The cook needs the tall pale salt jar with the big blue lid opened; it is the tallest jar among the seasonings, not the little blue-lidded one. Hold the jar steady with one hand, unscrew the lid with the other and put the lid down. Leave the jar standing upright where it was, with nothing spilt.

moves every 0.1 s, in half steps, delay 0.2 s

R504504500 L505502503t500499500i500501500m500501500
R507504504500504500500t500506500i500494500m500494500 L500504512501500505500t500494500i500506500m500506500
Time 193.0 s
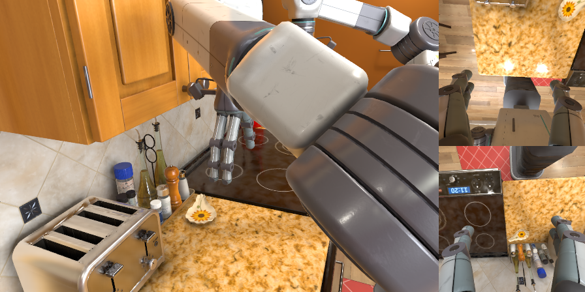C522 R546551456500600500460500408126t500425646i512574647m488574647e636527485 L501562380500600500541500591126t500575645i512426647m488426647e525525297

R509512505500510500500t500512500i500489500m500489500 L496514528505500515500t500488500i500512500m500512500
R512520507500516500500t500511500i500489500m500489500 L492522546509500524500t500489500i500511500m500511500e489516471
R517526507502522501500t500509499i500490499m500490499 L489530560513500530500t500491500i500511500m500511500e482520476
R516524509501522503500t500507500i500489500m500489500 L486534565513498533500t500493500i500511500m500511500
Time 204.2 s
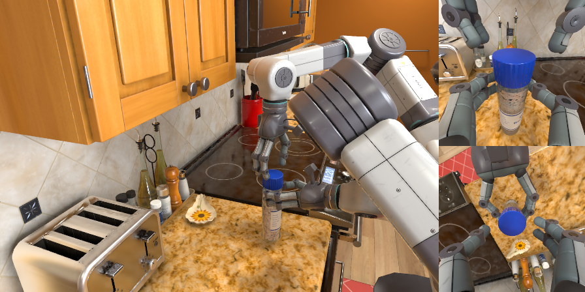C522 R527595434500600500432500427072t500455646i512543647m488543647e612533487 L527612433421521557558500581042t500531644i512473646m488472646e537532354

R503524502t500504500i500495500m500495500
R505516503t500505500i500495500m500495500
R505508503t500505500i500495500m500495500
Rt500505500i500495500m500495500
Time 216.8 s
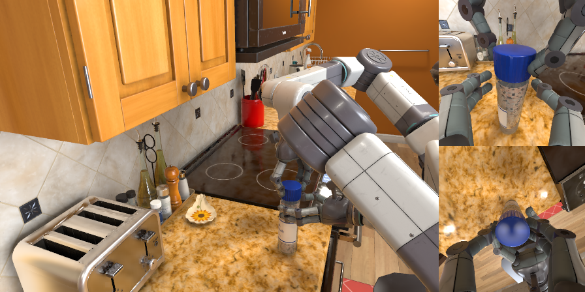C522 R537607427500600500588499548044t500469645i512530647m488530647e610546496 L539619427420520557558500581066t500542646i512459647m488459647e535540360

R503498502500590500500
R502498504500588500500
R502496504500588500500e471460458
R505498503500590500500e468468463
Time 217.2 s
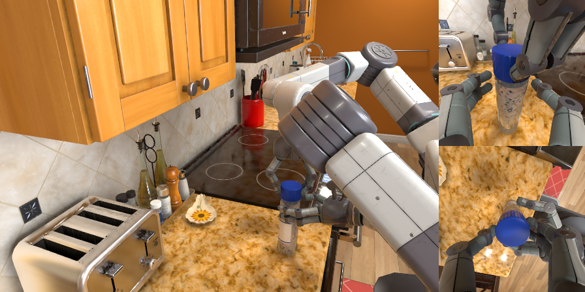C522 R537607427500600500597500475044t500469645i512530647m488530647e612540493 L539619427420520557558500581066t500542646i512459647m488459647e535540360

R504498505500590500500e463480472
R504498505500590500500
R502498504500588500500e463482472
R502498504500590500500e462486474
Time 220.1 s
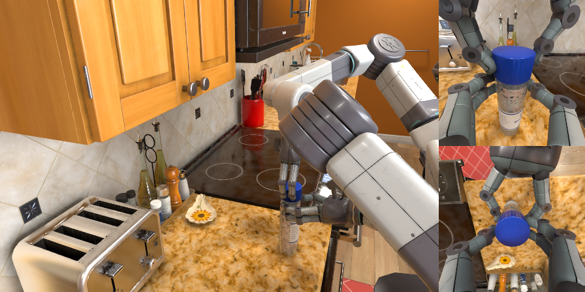C522 R538607427501600499463500407043t500469644i512530646m488530646e614536491 L538619427420520556557500582042t500530645i512471646m488471646e535540360

R505502503500450500500e456498484
R505500503500450500500 Lt500457478i500529491m500529491
R504502505500454500500
R505502503500468500500t500540482i500463486m500471489
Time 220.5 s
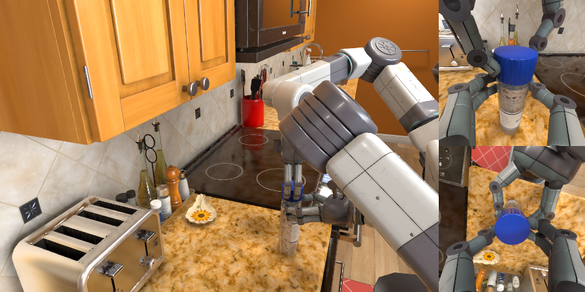C522 R537607428500600500497500400043t500470644i512532646m488527646e612540493 L539619426419520555556500583042t500532646i512473644m488473645e536540361

hold
R507502504
hold
hold
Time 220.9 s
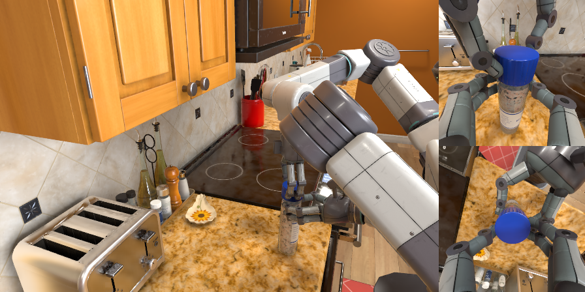C522 R537607428500600500507500400043t500470644i512532646m488527646e612540493 L539619426418520554555500583042t500532646i512473644m488473645e536540362

R507502504501490498500
R507502504501488498500
hold
R507502504500490500500
R507502504500490500500
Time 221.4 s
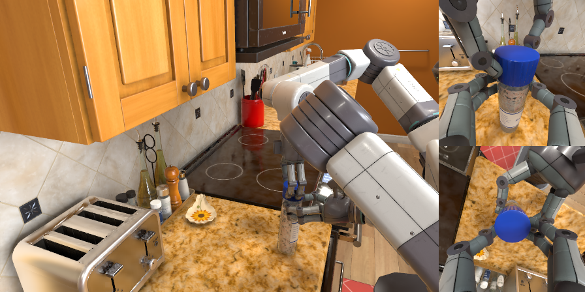C522 R537607428500600500510500401041t500471644i512532647m488525646e612540493 L539618427419520555556500583042t500532646i512473644m488473645e536540361

hold
R509502505501492498500t500538482i500462485m500475490
R509502505501492498500 Lt500455477i500527493m500527492
R507502504501492498500
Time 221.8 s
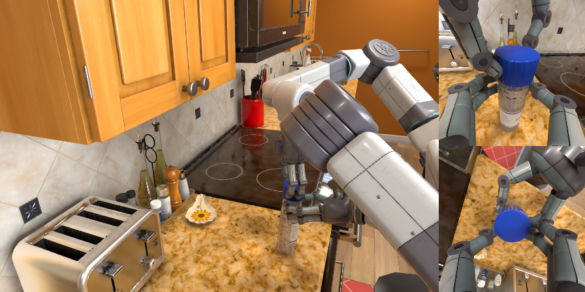C522 R537607428500600500513500401040t500471644i512532647m488524645e612540493 L539618427419520555557501582042t500532646i512473644m488473645e536540361

R506502506501492498500
R508502507500492500500
R509502505500492500500
R509502505501490498500
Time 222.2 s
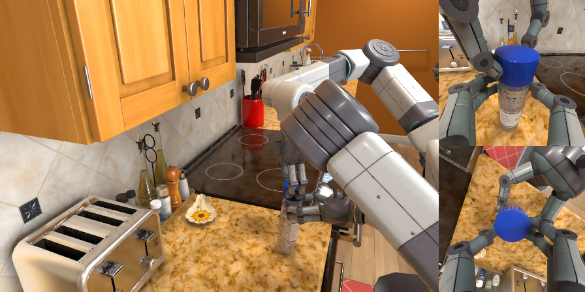C522 R537607428500600500516500401040t500472644i512533646m488524645e612540493 L539618427419520555557501582042t500532646i512473644m488473645e536540361

hold
R507502504501492498500
R509502505500490500500
R508502507
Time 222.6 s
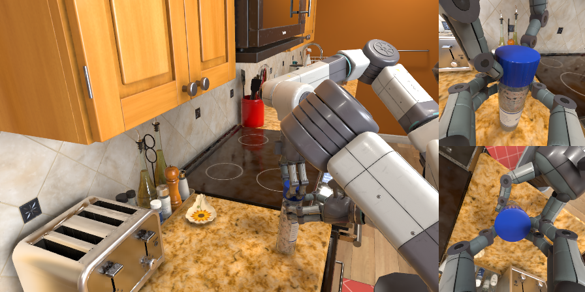C522 R537607427500600500518500402039t500472644i512533646m488524645e612540493 L539618427419520555556501583042t500532646i512473645m488473645e536540361

R508502507501492498500
R508502507501492498500e460490477
R509502505501490498500i500460484m500476491
hold
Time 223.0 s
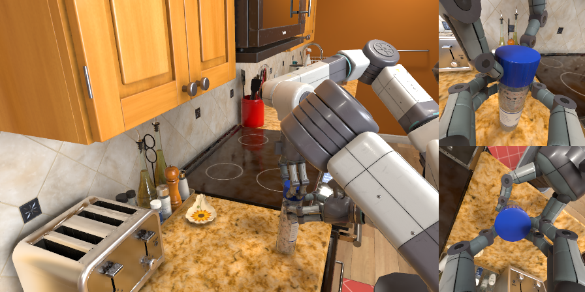C522 R537607427500600500521500402039t500472644i512533646m488524645e611541493 L539618427419520555556501583042t500532646i512473645m488473645e536540361

hold
R508502507500498500500t500529488i500469490m500482494 Lt500464484i500520495m500521495
R508502507500502500500t500510497i500489498m500494498 Lt500487497i500507499m500507499
R508500507501502498500t500499500i500501500m500501500 L495504501t500501500i500500501m500500501
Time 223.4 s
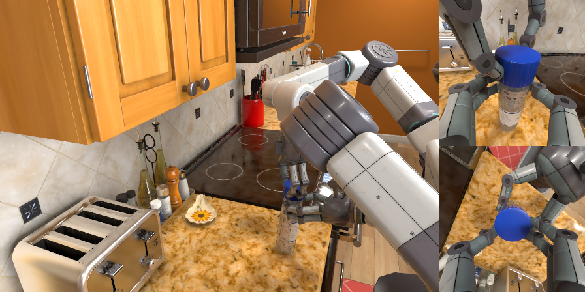C522 R537607427500600500521500402039t500472644i512533647m488524645e612541494 L539618427419520555556501583042t500532646i512473645m488473645e536540361

R507500504499500497500t500499500i500501500m500501500 L492504502i500499500m500499500
Rt500499500i500501500m500501500 L492502502t500500499i500498500m500498500
R504502505500500500500t500499500i500502500m500501500 L492500502t500500499i500497500m500497500
Rt500495500i500505500m500507500 Lt500503499i500493500m500494500
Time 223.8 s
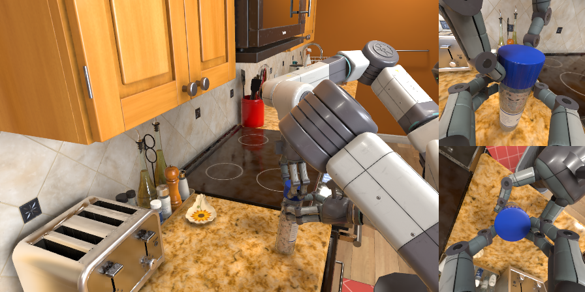C522 R537606427501600500520500402044t500470644i512535647m488526645e612541494 L538619427420520556558500582047t500536646i512473645m488472645e535540361

Rt500487501i500511500m500517501 Lt500505500i500491501m500491501
Rt500487501i500509500m500519501 L503502502i500492501m500492501
Rt500492501i500504500m500510501 Lt500502500i500494501
Rt500498500i500499500m500502500
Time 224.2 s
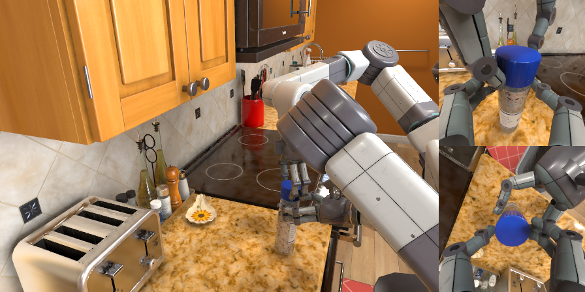C522 R538607428501600500520500402066t500459645i512544647m488541647e612541494 L537618427420520557558500581060t500541646i512464646m488464646e534539359

Lt500499500m500498501
Lm500499500
Lm500499500
hold
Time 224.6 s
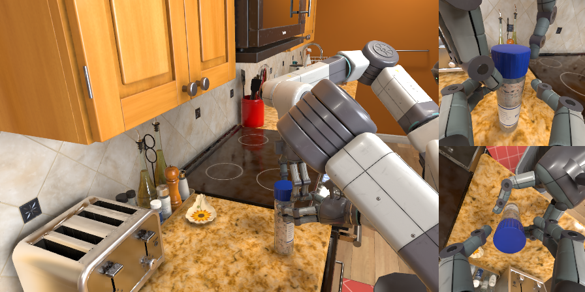C522 R538607428501600500520500402070t500457645i512543647m488543647e612541494 L537619427420520557558500581063t500541646i512461646m488461647e534539359

hold
hold
hold
hold
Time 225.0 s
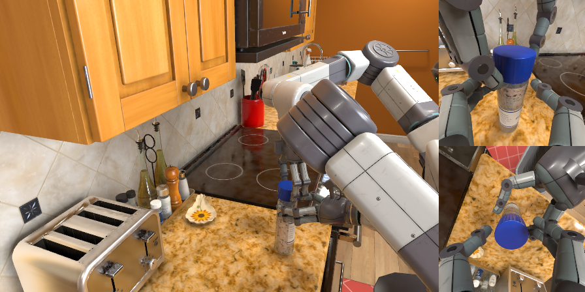C522 R538607428501600500520500402069t500457645i512543647m488543647e612541494 L537619427420520557558500581063t500541646i512461646m488461647e534539359

hold
hold
hold
hold
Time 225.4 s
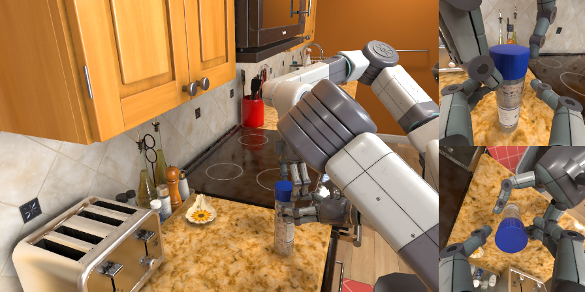C522 R538607428501600500520500402069t500457645i512543647m488543647e612541494 L537619427420520557558500581063t500541646i512461646m488461647e534539359

R496502502t500504500i500496500m500496500 L499502502t500496500i500504500m500504500
R490502501t500505500i500495500m500495500 L497500501t500495500i500505500m500505500
R492502502t500505500i500495500m500495500 L497500501t500495500i500505500m500505500
Rt500505500i500495500m500495500 Lt500495500i500505500m500505500
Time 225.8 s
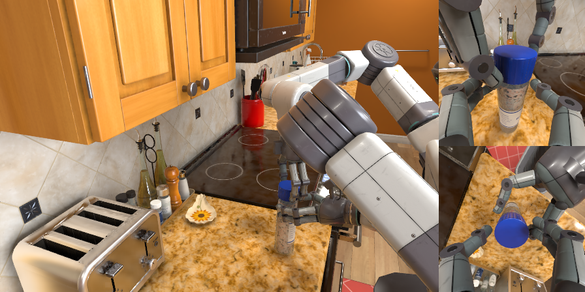C522 R536607428501600500520500402064t500460645i512540647m488540647e611541493 L537618427420520557558500581057t500538646i512464646m488463647e534539359

Rt500505500i500495500m500495500 Lt500495500i500505500m500505500
Rt500505500i500495500m500495500 Lt500495500i500505500m500505500
Rt500499500i500495500m500495500 Lt500499500i500501500m500505500
Ri500495500m500495500 Lt500493498i500505499m500505499
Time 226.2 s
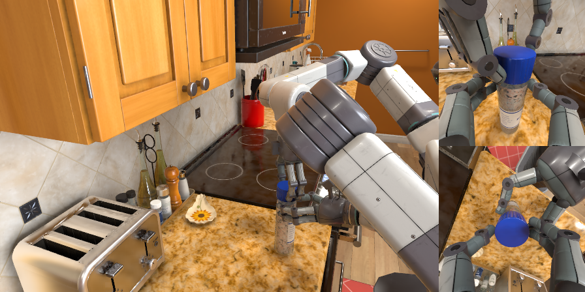C522 R536607428501600500520500402053t500465645i512535647m488535647e610541493 L536618426420520557558500581048t500533646i512468647m488468647e534539359

Ri500494500m500495500 Lt500476493i500518496m500517496
Ri500494500m500499500 Lt500462483i500529490m500528490
Ri500494500 L503504502t500459480i500532488m500532488
R504504505t500508499i500494498m500493499 Lt500459480i500533488m500533488
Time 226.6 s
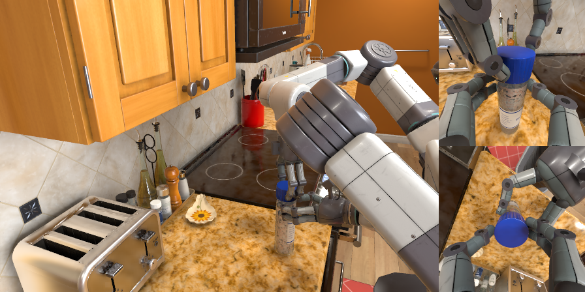C522 R536607427501600500520500402050t500463645i512530647m488532647e610541493 L536618427420520557558500581044t500531645i512469646m488470646e534539359

R504506505t500525494i500481494m500481495 L503506502i500534488
R503506506500498500500t500538485i500470488m500470489 Lm500534487
R503504506500484500500t500540482i500467487m500467488 L501506503
R503504506500470500500t500540481i500466486m500466487
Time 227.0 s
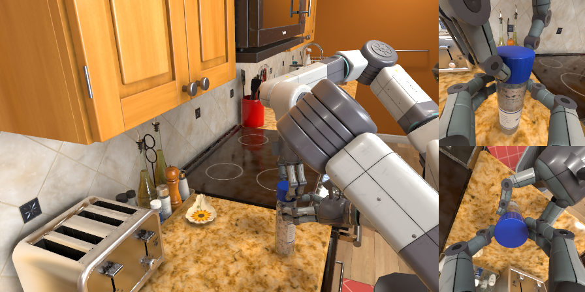C522 R536607427500600500520500402044t500467645i512528646m488530646e610541493 L537618426420520557558500581043t500530645i512469646m488470646e534539359

R503504506500462500500t500540482e460496482
R504504505500458500500
R506504506502452501500i500465486 Li500532489m500531489
R506504506502448501500
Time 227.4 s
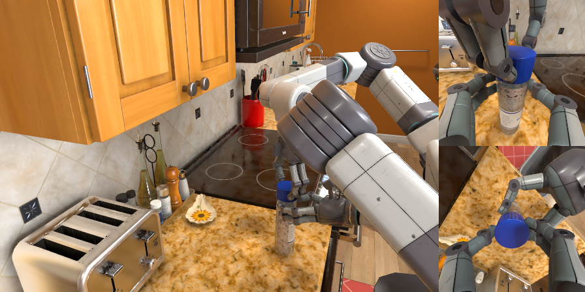C522 R536607427500600500539499408044t500468644i512528646m488529646e610542494 L536619426419520555556500583043t500532645i512471645m488472645e534540360

R505504503500446500500e454500480
R505504503500448500500
R505504503500464500500
R505504503
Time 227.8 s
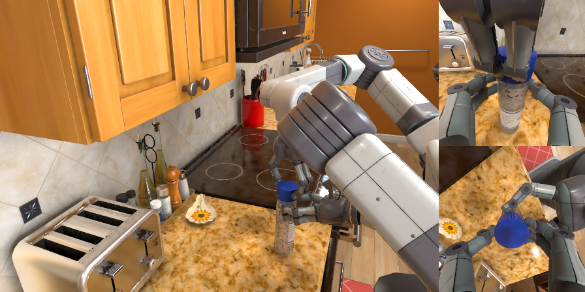C522 R536607428500600500570500428044t500468644i512528646m488530646e609545496 L536619426419520555556500583043t500531645i512471645m488471646e534540360

hold
hold
R505504503501466498500
R504504505501430498500e454498480
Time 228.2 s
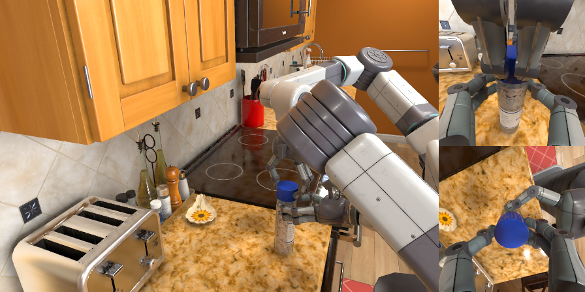C522 R536607428500600500574500433043t500468644i512528646m488530646e609546496 L536618427420520557558500582043t500530645i512470646m488471646e534540359

R502504504500410500500
R502504504500400500500e453506485
R502504504500396500500
R502504504500394500500e452508484
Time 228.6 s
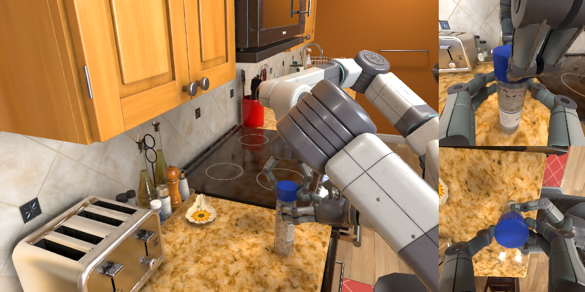C522 R536607428500600501599500486044t500468644i512528646m488530646e607549497 L536618427420520557558500581043t500530645i512470646m488471646e534540359

R503504502500394500500
R503504502500396500500e452508484
R503504502500394500500
R503504502500394500500
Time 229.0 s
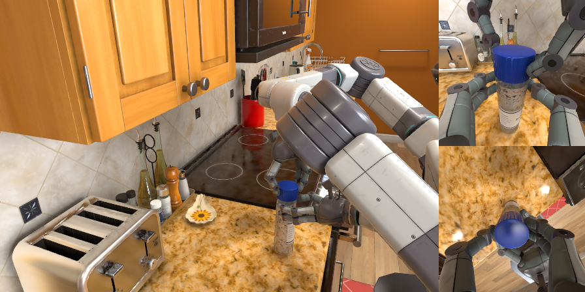C522 R535607428499600501585500552044t500468644i512528646m488530646e606552498 L536618427420520557558500581043t500530645i512470646m488471646e534540359

R503504502500394500500e459482472
R503504502500394500500
R504504500500398500500
R504504500498396499500e458486473
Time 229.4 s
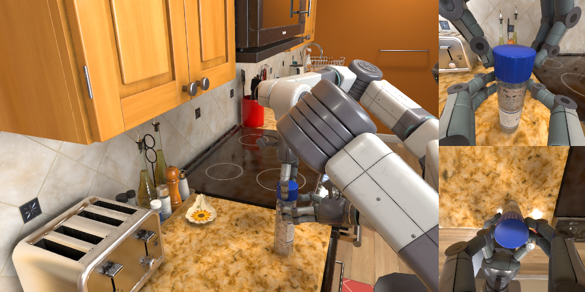C522 R535607428499600500524500597044t500468644i512528646m488530646e605555499 L536618427420520557558500581043t500530645i512470646m488471646e534539359

R503504502498396499500
R503504502500394500500e461484475
R506504501500396500500
R506504501500394500500 L503506502
